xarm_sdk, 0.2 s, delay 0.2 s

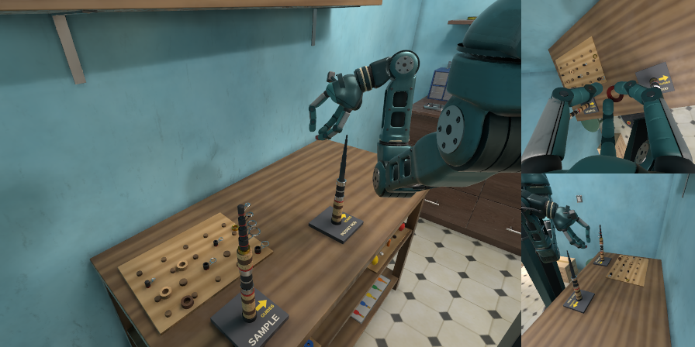R 427 -234 342, 45 21 -87, -78 -39 -50, 23, tips 0 -19 152, 18 10 153, -17 10 153. Base. Camera 110 446 625, 53 -69 -49, -80 -60 -3
arm.set_servo_cartesian([427.2, -233.8, 341.7, -150.2, -0.5, -63.9])
arm.set_gripper_position(131)
arm.move_thumb(0.0, -18.7, 152.3)
arm.move_index(17.6, 10.2, 153.2)
arm.move_middle(-17.4, 10.1, 153.0)
base.move(0.0, 0.0, 0.0)

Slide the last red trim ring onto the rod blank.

arm.set_servo_cartesian([382.1, -275.4, 362.9, -150.8, -0.1, -65.5])
arm.set_gripper_position(45)
arm.move_thumb(0.0, -17.9, 152.4)
arm.move_index(-4.4, -2.8, 139.1)
arm.move_middle(3.5, -1.9, 140.0)
base.move(0.2, 0.0, 0.0)
